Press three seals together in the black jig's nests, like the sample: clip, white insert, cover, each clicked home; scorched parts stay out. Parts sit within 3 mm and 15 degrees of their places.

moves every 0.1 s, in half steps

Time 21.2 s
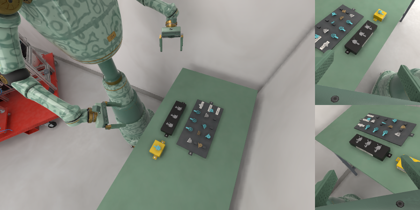C558 R441660333578555528531504405110e342601352 L506649434495564424400502508110e452597520

hold
B502496501
B508487502
B516475504
B524464505
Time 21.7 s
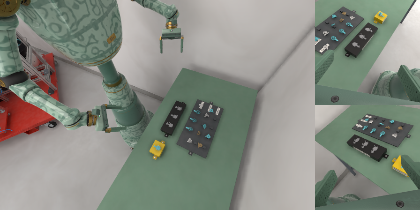C558 R442659328578555528532503405110e343601346 L506649431496564423400503507110e452597514

B528457507
B529455507
B528457507
B524464505
B517474504
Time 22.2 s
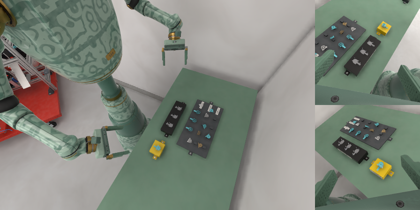C558 R448660301577555531534504406110e348601318 L510649404498565424400502505110e454597489

B509486502
hold
hold
hold
hold
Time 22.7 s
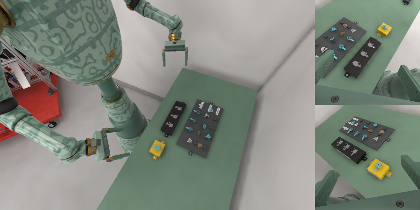C558 R449660298577555531535504406110e349601313 L510649402498564423400503505110e454597485

hold
hold
hold
hold
hold
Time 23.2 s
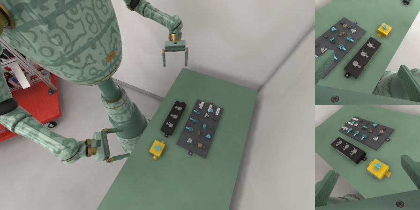C558 R449660298577555531535504406110e349601313 L510649401498564423400502505110e454597485

hold
R500480490 L500500497500500500460
R498458480 L499500498500500500460
R495428466 L500498500500500500460
R496404456 L498498501500500500461
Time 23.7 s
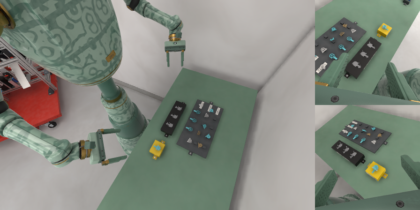C558 R449649292577556531534504406110e346597309 L510649401498564423400502505050e454597485

R497390451e473456443
R497386448e478452442 L500500500
R499386447e481448440
R497386448e483444438
R497384448e487442441
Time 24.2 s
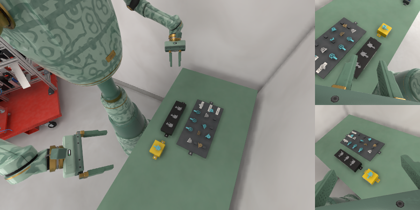C558 R448619279577556531535504406110e340584292 L510649401498564423400502505035e454597485

R497386448e491442447
R497384448e497442451
R497384448e500446456
R499386447e504450458
R497386445e508452460
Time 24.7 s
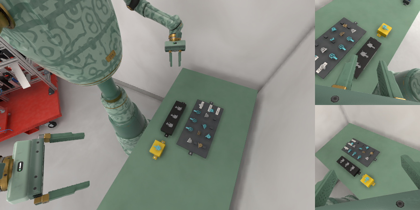C558 R447589266577556531535504406110e339569279 L510649401498564423400502505035e454597485

R497392451
R497406458
R498428467
R499452478
R499476488
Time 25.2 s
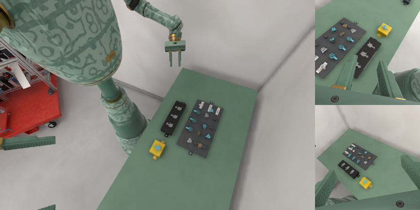C558 R447569257577555531535504406110e342559272 L510649401498564423400502505035e454597485

R500492497
R500498500500502500500
hold
hold
L500500500
L500500497502500499500
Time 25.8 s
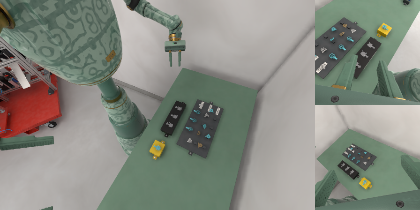C558 R447569257577556531534504406110e342559272 L510649401498564423400502505035e454597485

L505502489502502496500e510500497
L512504479506502491500e521498495
R500500500 L518504470509504486500e531496492
L524504461510506480500e542492490
L529504455511508475500e551488488
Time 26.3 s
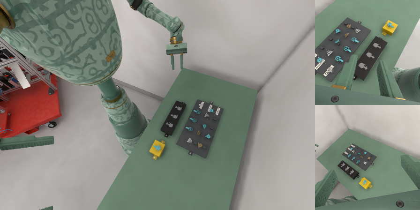C558 R447569257577556531534504406110e342559272 L514650395502569427401512508035e460597483

L532500452511508470500e555484487
L534494451510510463500e559478487
L534490451510514459500e562472487
L533484454506516457500e563468489
L530480459503520453500e563462492
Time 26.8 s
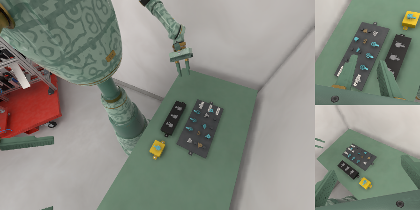C558 R447569257577556531534504406110e342559272 L523649382519571433412543521035e476590479

L523478464502524454500e560456494
L515478472498526457500e555452495
L506480481498528460500e548452498
L496482491499532464500e543452501
L489486498499532471500e537454503
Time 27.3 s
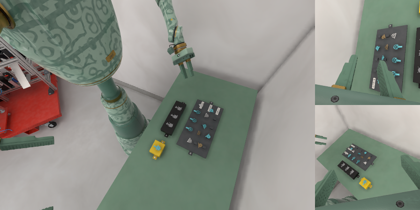C558 R447569257577556531534504406110e342559272 L527643375528561426443573539035e490578478

L486492508501530477500e530456503
L485496513502528482500e525458504
L484498516502524486500e520466503
L485500513501518492500e512474506
L488500511501512494500e508482501
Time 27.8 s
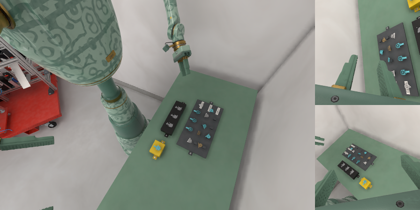C558 R447569257577555531534504406110e342559272 L523642378520558421466580550035e496569479

L493502507500508497500e507488500
Le504494499
hold
hold
hold
L499498498
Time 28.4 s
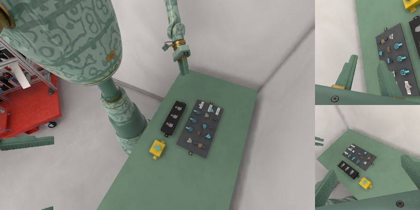C558 R447569257577555531534504406110e342559272 L522642379518558421469580551035e497568479

L498494494499504496500
L497486485499512488500
L496476474496520481500
L491468464495528472500
L487462458494534465500
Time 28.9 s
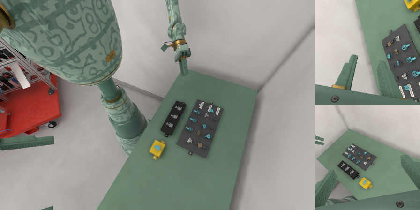C558 R447569257577556531534504406110e342559272 L521638373514554417487584553035e498567477

L479454451491542457500
L471450447491550450500
L466446446492556444500
L458448449492562437500e524478468
L452452453491566433500e523480466
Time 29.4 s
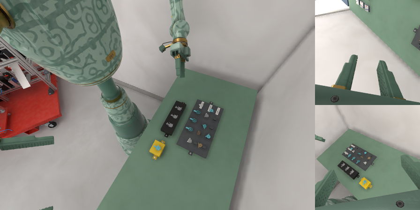C558 R447569257577556531534504406110e342559272 L513625360496545411551578537035e504563470

L448460461493572429500e524474465
L449466470496576422500e525470462
L452476481498578418500
L460488489498580415500e524458458
L473498500501582413500e522454459
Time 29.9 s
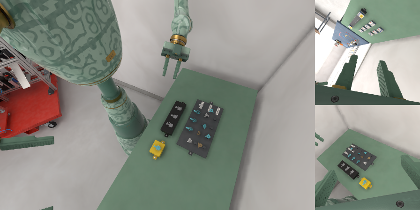C558 R447569257577556531534504406110e342559272 L501617352472552419595528485035e510554460

L491504509506580412500e520454459
L511506515507578411500e517452458
L531504515509576410500e514448461
L548502515512572410500e512442462
L564494513516566412500e509444464
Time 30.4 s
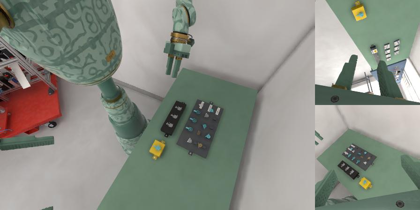C558 R447569257577556531534504406110e342559272 L505618355480582447546460421035e514541450

L576484509518562416500e507446465
L582470505519556420500e502448469
L582462500518548426500e499450468
L578454496516544429500e497452472
L571448493515538435500e496460478
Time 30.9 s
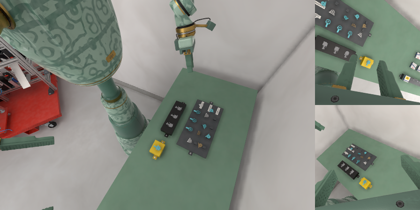C558 R447569257577555531534504406110e342559272 L526610356521590462472468409035e515527442

L565446490515530442500e496464481
L553450489511524450500e496470484
L543454491510520459500e495474486
L531462492508516470500e496480491
L523472494505510479500e497486492
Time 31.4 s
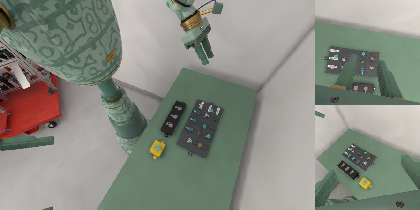C558 R447569257577555531534504406110e342559272 L539597354549579463444496417035e513519438

L513484498503504488500e499496496
L503494500501502494500e499498496
hold
hold
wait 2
L500500500
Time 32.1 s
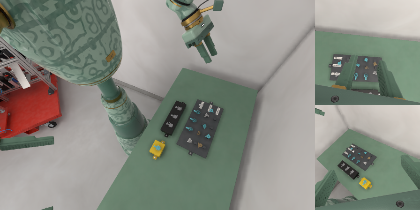C558 R447569257577555531534504406110e342559272 L541595353553577463442500419035e513518437

R500506500 L500504500e503520508
R500514500e500514500 L500514500e505542514
R498524501e500524500 L501524502e506556515
R500532503e500532500 L501532502e505562514
R501542502e500540500 L498542501e504570512
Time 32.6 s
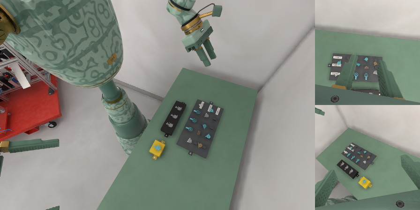C558 R447574257577556531534504406110e342564272 L541600353552577463442500419035e514529440

R500550500e498544501 L500550500e504576509
R499550498e498546501 L500550500e503572508
R500546500e498546501 L500546500e502566506
R498546501e500546500 L498546501e502564506
R498544501e500544500 L501544502e502562506
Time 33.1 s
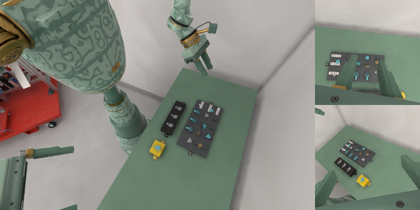C558 R447587257577556531534504406110e342576272 L541614353552577463442500419035e515548442

R498544501e500544500 L501544502e501560504
R500542500e500544500 L500542500e501558504
R500544500e500544500 L498544501e501558504
R500546500e500544500 L500544500e500558503
R501544502e500544500 L500544500e501558502
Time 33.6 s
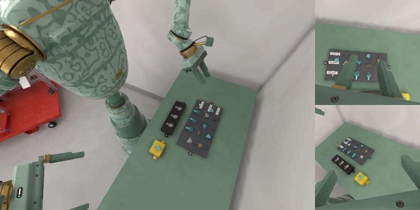C558 R447599257577555531534504406110e342587272 L541626353552577463442500419035e515563444

R500544503e500544500 L500546500e501558502
R498544501e500546500 L498544501e501558502
R500544500e500546500 L498542501e501556504
R500544500e500546500 L500546500e502558503
R500546500e500546500 L500546500e501560502
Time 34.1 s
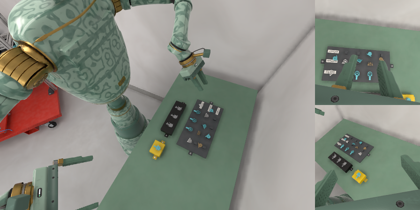C558 R447612257577555531534504406110e342600272 L541638353552577463442500419035e516579444

R498544501e501546502 L501544502e502560503
R498542501e501544502 L498544501e502558503
R500542500e500542500 L498542501e501556502
R500542500e502542499 L500540500e501556502
R500540500e502544499 L500540500e501558502
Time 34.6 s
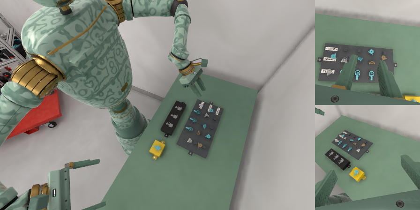C558 R447624257577556531534504406110e342612272 L541650353552577463442500419035e516594445

R500532500e502542499 L500534500e502554503
R498524501e502534499 L500524500e502546503
R498514501 L500514503e500534500
R498506501 Le498520501
hold
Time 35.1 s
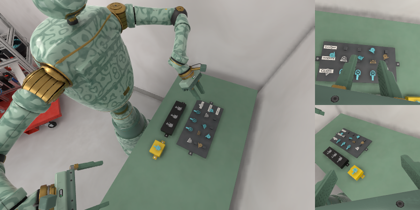C558 R447629257577555531534504406110e342619272 L541655353552577463442500419035e516605446

hold
L500502500
hold
L500502500
R500506500e500506500 L500506500e500512500
R500514500e500514500 L500516500e500526500
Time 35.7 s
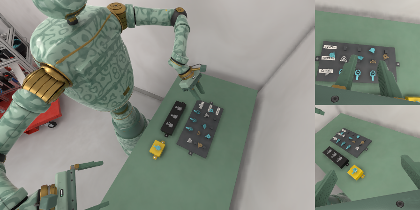C558 R447630257577555531534504406110e342619272 L541657353552577463442500419035e516606446

R500524500e500524500 L500526500e500538500
R501534502e500534500 L500534500e501546502
R501542502e501540502 L498542501e503554500
R500552500e500544503 L498550501e503560500
R500552500e500546503 L501552502e503558500
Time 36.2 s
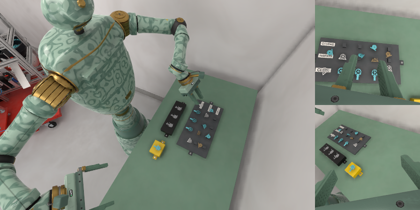C558 R447641257577556531534504406110e342628272 L541668353552577463442500419035e517619446

R500550500e501548502 L501550502e504552499
R500542500e501546502 L500544500e506544498
R498542501e501544502 L500542500e508540497
R498546501e501544502 L500546500e508540497
R500548500e502546503 L500548500e508540497
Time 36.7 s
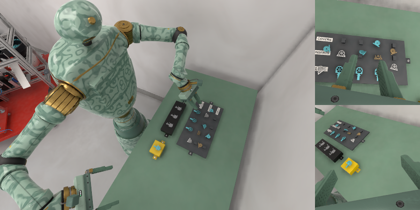C558 R447653257577556531534504406110e342640273 L541679353552577463442500419035e518631446

R500538500e503542500 L500538500e508534497
R500538500e503540500 L500538500e509534499
R498540501e503542500 L498540501e510536497
R500544500e502544503 L500546500e510538497
R500544500e502542503 L500544500e510536497
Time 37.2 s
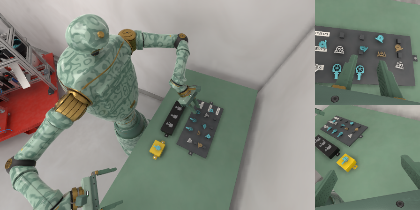C558 R447665256577555531534504406110e343652274 L541692353552577463442500419035e521641446

R501542502e502540503 L500540500e510534497
R500538503e504540502 L498538501e510532497
R498538501e502540503 L498540501e512532496
R499542498e502542503 L500542500e512534496
R500542500e502540503 L500542500e512534496
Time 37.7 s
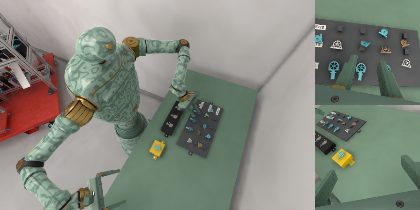C558 R447676256577556531534504406110e343663275 L541703353552577463442500419035e524650445

R500538500e502538503 L500540500e512530496
R498538501e502536503 L498538501e512528496
R498538501e502536503 L498536501e514528495
R498538501e502538503 L498536501e514528495
R498534501e502536503 L500534500e514526495
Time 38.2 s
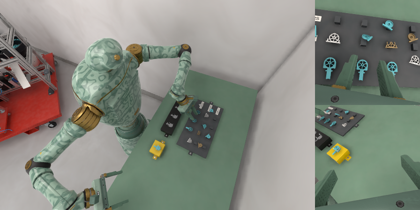C558 R447687257577556531534504406110e344673276 L541713353552577463442500419035e527658444

R498526501e502530503 L500526500e514522495
R498516501e501518502 L498514501e509512496
Re498504501
hold
hold
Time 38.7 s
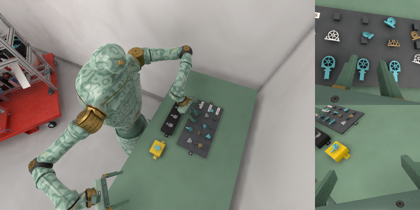C558 R447689257577555531535504406110e344677276 L541715353552577463442500419035e529660443

R500500500
hold
L500502500500498500500
L504516499500490500500e503484483
L512530499500484500500e504468468
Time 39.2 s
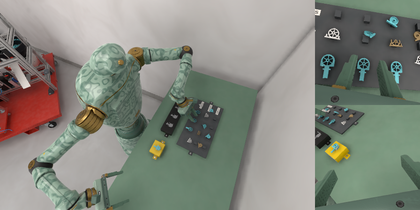C558 R447689257577555531535504406110e344677276 L541718353554577465446500416035e529659442

L512534499500488500500e503470470
L504534502e501480477
L500526503e500490483
L498516501e500492490
L500508500500500500500e500496493
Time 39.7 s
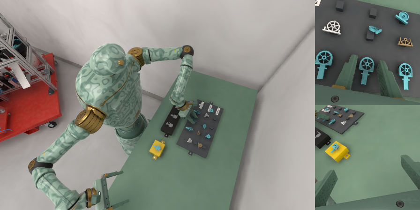C558 R447689257577555531535504406110e344677276 L543725353555577467449500414035e530654436

L500502500500500500465
hold
hold
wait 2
L500492500
L498482501
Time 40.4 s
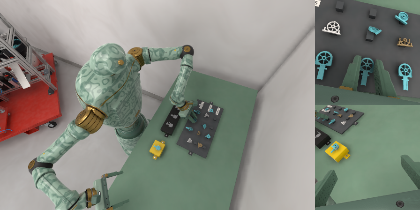C558 R447689257577555531535504406110e344676276 L543724353555577467449500414023e530654436

L485462503500498500500
L466446505
L432446512500496500500
L398458519500496500500e495458469
L388484522500496500500e492456444
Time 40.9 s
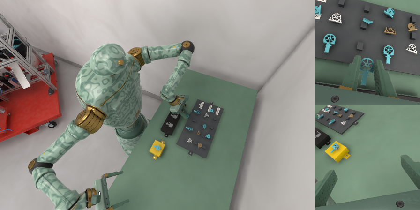C558 R447689257577555531535504406110e344677276 L526713356556576468451500413023e529645434

L393506523500496500500e485450424
L421518520e481454425
L452518515501498502500e481462442
L477514509
hold
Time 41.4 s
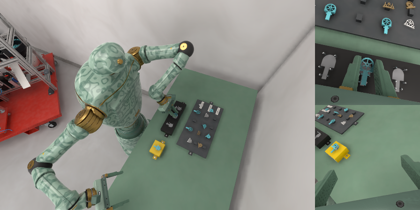C558 R447689257577555531535504406110e343676276 L512716360557576469453500412023e525635419

hold
hold
L497506500500498500500e490484480
L497512500e489482474
L497514500e491490477
